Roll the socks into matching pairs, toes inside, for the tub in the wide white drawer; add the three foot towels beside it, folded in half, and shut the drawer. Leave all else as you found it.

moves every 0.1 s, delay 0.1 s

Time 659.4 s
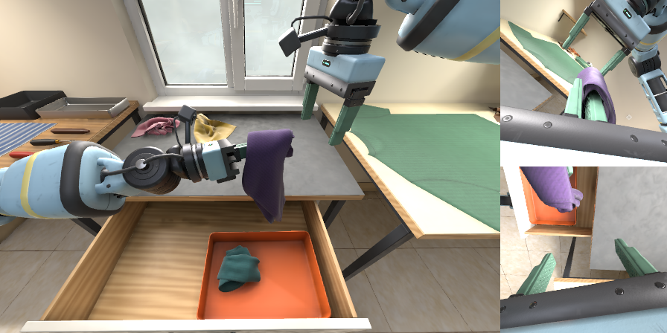C543 R533540325500600500471500596090e594508283 L510541318595492531524454414007e384547278 E500543

L500504500484501496500
L500504500482501496500
L500505499482501496500
L500505500482501495500
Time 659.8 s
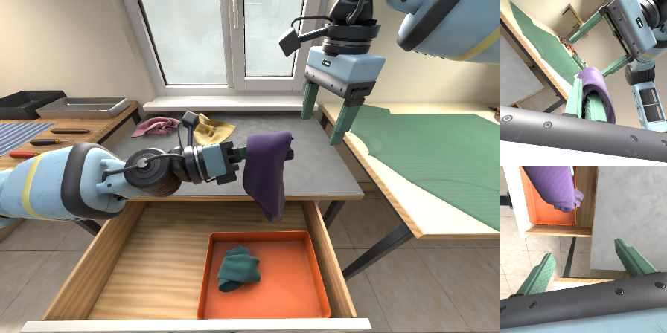C543 R533540325500600500471500596090e594508283 L510543318595493531519435426007e385548278 E500543

L500504500482500495500
L500503500483500496500
L500502500483501496500
L500503500483501495500
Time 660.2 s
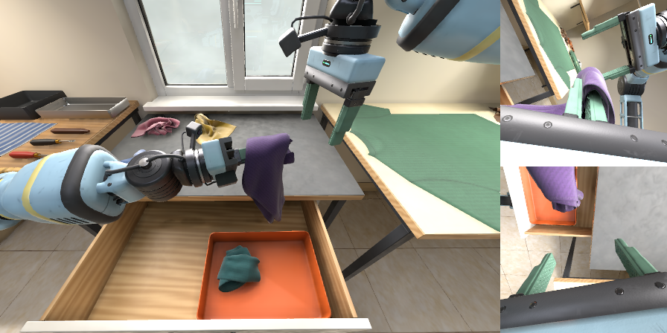C543 R533540325500600500471500596090e594508283 L510545318595495532512415449007e385549278 E500543

L500503500483500495500
L500502500482500495500
L500501500482500495500
L500502500483501495500
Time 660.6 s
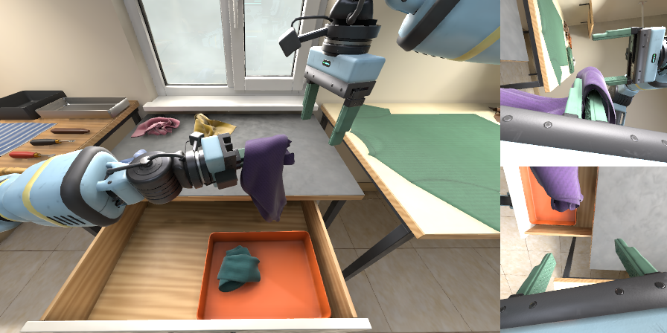C543 R533540325500600500471500596090e594508283 L510546318595496532506405470007e385550278 E500543

L500502500483501495500
L500501500482500495500
L501501500483500494500
L501501500483500494500
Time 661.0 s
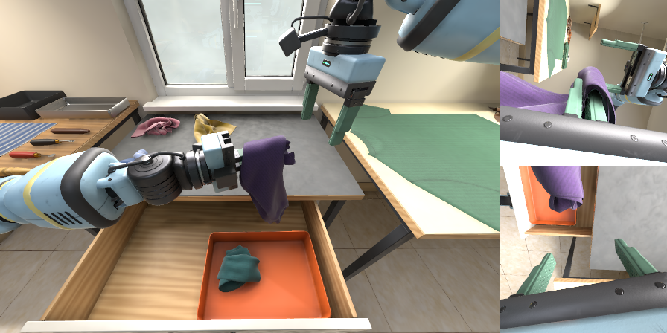C543 R533540325500600500471500596090e594508283 L510547318595497532498400497007e385551278 E500543

L500501500483501495500
L500500500483501495500
L500501500482500495500
L500501500482500495500
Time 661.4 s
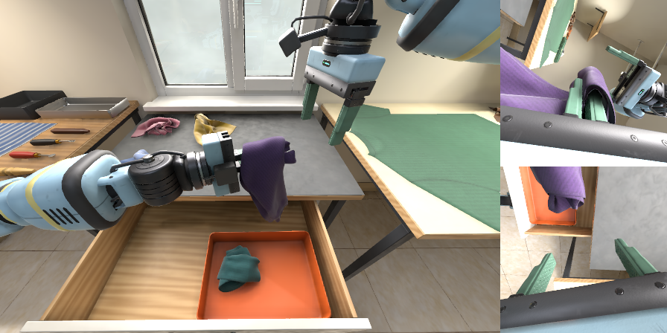C543 R533540325500600500471500596090e594508283 L510547318595497532489403522007e385552278 E500543

L500501500483501495500
L500501500483501494500
L500500500483500494500
L500500500483500495500
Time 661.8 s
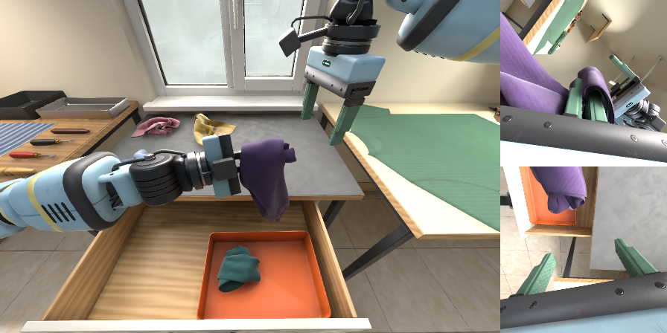C543 R533540325500600500471500596090e594508283 L510547318595497532481416550007e385554277 E500543

L500500500483501495500
L500501500483501495500
L500501500482501495500
L500500500482501494500
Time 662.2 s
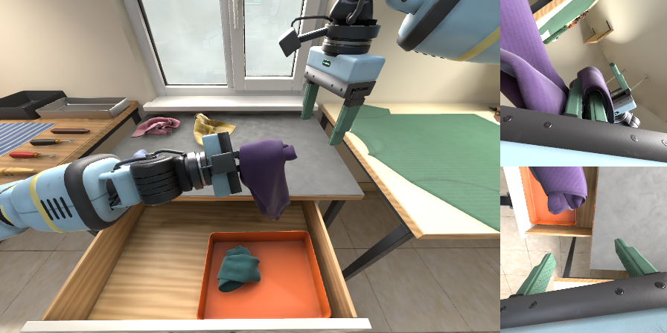C543 R533540325500600500471500596090e594508283 L510548318595498532476431568007e385554277 E500543

L500500500483500494500
L500500500483500495500
L500500499483501495500
L500500500483501495500
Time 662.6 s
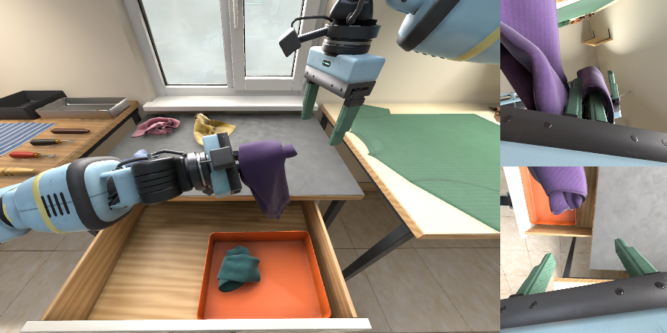C543 R533540325500600500471500596090e594508283 L510548318595498531471454584006e385556277 E500543

L500500500483501495500
L500500500483500495500
L500500500482500494500
L500500500482501494500
